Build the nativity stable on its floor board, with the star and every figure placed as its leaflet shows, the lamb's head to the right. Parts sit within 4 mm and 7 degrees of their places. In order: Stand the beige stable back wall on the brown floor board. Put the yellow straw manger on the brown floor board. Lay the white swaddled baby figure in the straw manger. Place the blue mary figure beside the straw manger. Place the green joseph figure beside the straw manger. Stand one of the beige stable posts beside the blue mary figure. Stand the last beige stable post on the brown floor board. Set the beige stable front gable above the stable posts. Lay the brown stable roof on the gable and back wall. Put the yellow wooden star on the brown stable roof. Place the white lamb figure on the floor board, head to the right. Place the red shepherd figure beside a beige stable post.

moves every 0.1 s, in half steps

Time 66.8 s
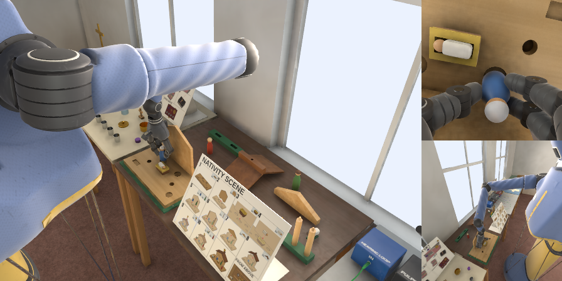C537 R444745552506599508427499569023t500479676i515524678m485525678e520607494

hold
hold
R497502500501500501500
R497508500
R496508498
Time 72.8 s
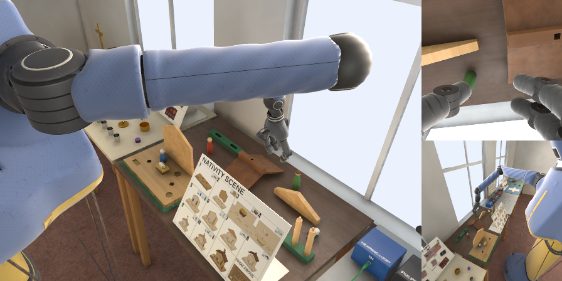C537 R564719518517598509455500589048t500464677i515534678m485534678e566576419

R588526474502508496500e505520476
R570530478500506497500e503520486
R551532482
R530530488
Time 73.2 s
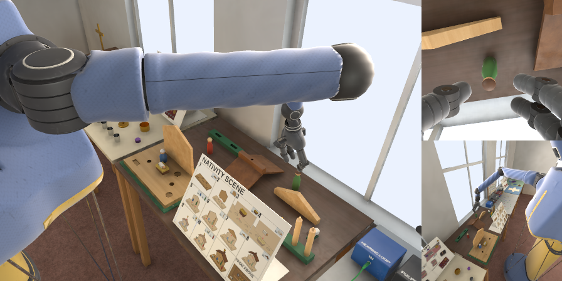C537 R581727513518598508459500591048t500464677i515534678m485534678e566580416

R514520495
R501508499
R497500500501500499500
hold
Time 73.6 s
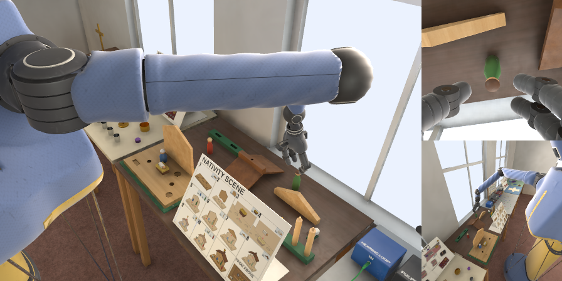C537 R583730513518598508459500591048t500464677i515534678m485534678e566582415

hold
R499512499
R500528500
R504542502
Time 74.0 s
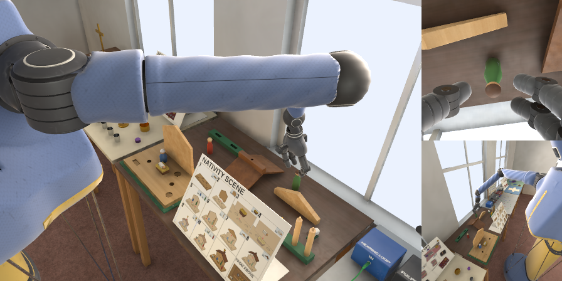C537 R584735513518598508459500591048t500464677i515534678m485534678e566584416

R507548504501500499500e494532525
R507554504e492536527
R508548506e493550515
R507538502e494556500
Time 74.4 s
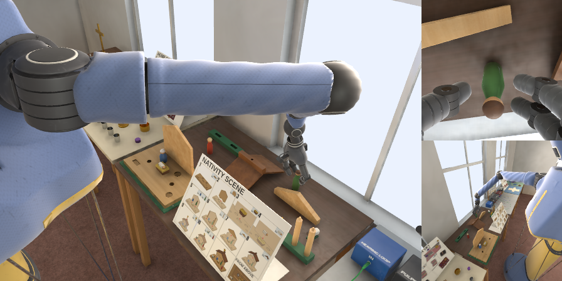C537 R586746514519598508459500591048t500464677i515534678m485534678e565592420

R504528502e496544501
R501520501
R501516501
hold
